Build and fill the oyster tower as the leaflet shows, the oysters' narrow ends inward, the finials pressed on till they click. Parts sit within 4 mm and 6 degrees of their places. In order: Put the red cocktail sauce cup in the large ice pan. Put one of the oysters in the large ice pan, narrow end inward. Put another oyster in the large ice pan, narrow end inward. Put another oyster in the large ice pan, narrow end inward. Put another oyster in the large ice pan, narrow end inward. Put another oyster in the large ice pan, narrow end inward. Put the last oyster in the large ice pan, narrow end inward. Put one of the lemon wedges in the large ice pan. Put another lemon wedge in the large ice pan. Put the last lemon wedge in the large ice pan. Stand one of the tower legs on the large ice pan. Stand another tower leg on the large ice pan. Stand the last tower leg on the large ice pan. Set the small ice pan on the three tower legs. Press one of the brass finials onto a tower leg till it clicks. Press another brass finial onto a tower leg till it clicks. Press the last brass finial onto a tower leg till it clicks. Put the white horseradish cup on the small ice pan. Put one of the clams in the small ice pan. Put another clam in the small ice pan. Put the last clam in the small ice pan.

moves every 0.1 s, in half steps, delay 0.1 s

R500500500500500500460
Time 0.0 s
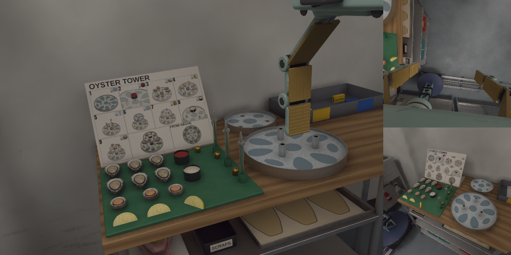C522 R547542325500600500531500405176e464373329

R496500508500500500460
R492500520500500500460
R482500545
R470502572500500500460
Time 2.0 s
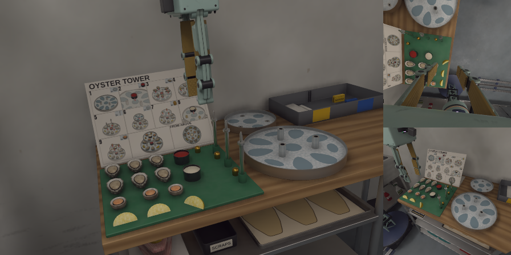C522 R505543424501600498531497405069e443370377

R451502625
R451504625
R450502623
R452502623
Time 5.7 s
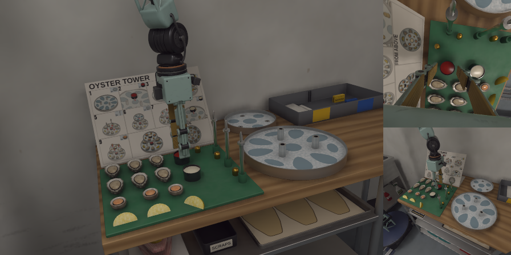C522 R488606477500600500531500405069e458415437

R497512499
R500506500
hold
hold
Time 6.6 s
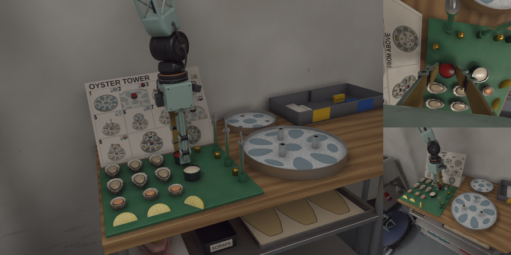C522 R488610477500600500531500405053e460418439

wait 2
R500492500500500500496
R500480500
R500454500
R502422499
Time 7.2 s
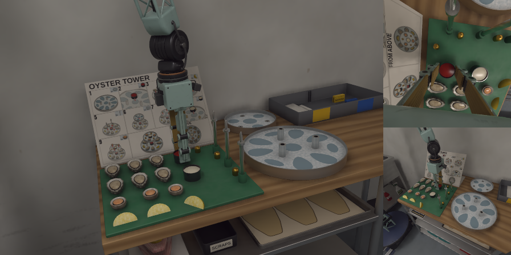C522 R488609477500600500531500405053e459417438

R510394499
R522378501
R539378501
R558382503
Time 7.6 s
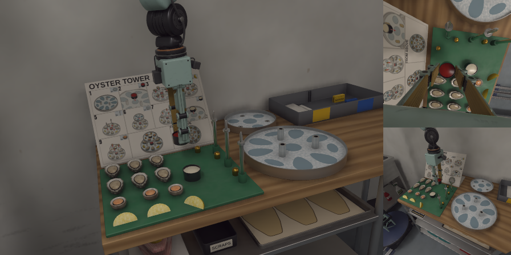C522 R490589477501600501531500405053e453403428

R584400502
R607426503
R624456503500500500500
R632486502
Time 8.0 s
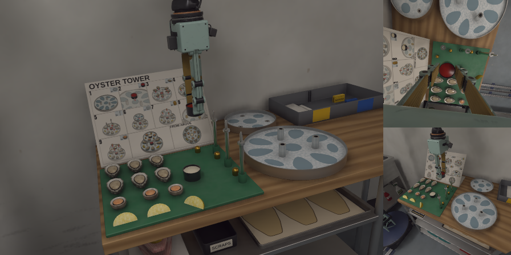C522 R505568478499600500531500405053e455396418

R637510503
R636528501
R632542502
R628554502
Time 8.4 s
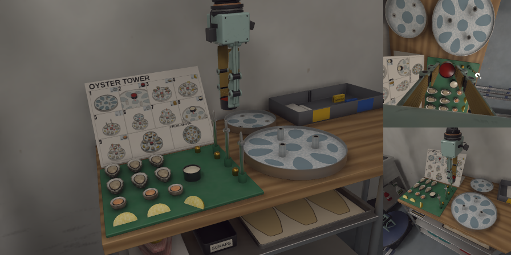C522 R532568479498600499531500405053e470406417

R624564503
R621570502
R615576502
R606580501
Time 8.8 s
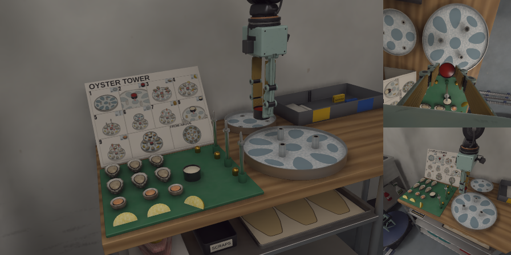C522 R557580479497600499531500405053e487424420

R589578500
R570570501
R545556501
R522542501
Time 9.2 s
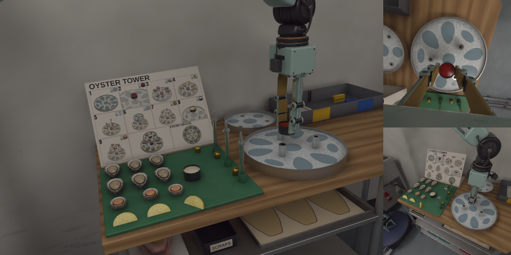C522 R577596480498600499531500405053e501446422

R508528499
R502516499
R499508498
R500504500
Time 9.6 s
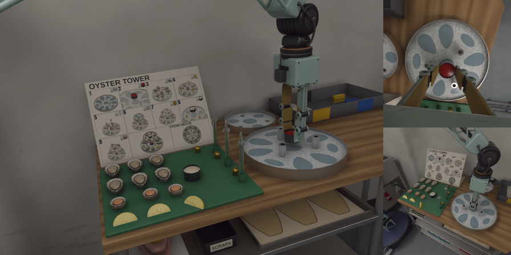C522 R578601480500600500531500405053e501448422

hold
hold
hold
R500506500
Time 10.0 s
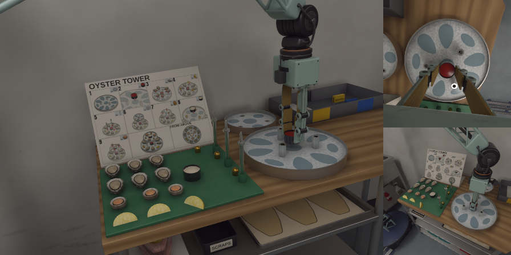C522 R578602480500600500531500405053e502448422

R501516502
R501522502
R500520500
R500510500
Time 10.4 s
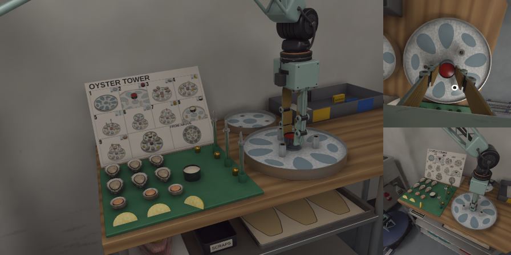C522 R578604480500600500531500405053e502450423

R500504500
hold
hold
hold
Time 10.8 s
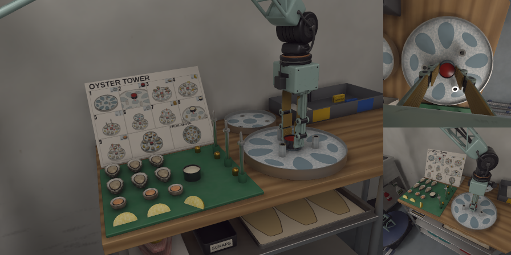C522 R578606480500600500531500405053e503451423

R500500500500500500513
hold
hold
R500498500
hold
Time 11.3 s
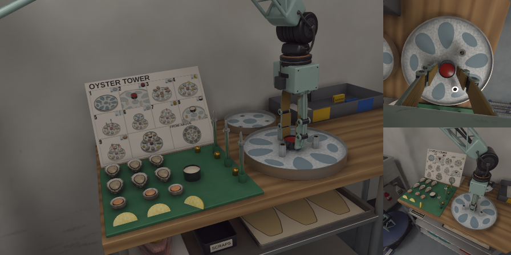C522 R578606480500600500531500405066e503451423

hold
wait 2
R500488500
R497470499500498500500
R486442496500494500500
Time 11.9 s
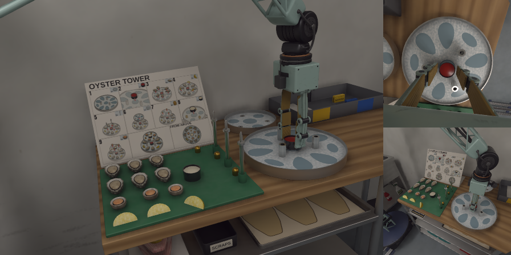C522 R578603480500600500532500405066e502449422

R470422494500488500500
R445410488500476500500
R422410483498466501500
R404420479499460503500
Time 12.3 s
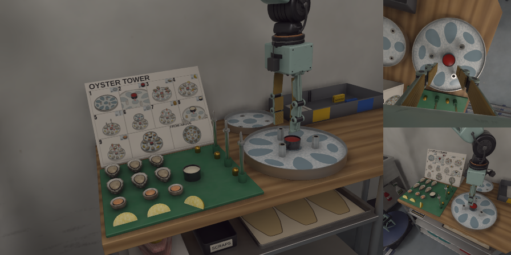C522 R570589478501600501543500410066e496437420

R395432478497456503500
R390444475497452503500
R385452475497450503500
R383462473498450505500
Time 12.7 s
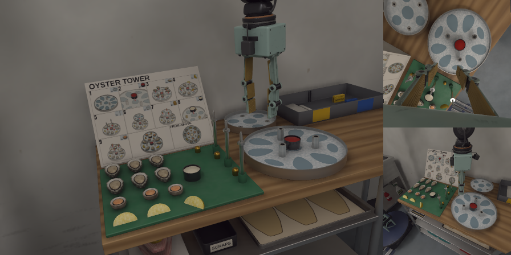C522 R549575473502600501569500428066e482415415

R383470473496450506500
R381478474496450506500
R381484474498450505500
R380492472498448505500
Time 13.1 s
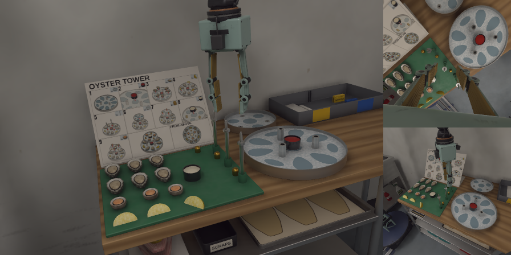C522 R525569467502600501590499456066e467400411

R380502472497448503500
R378514473495448504500
R380524472496448506500
R385540475498450505500
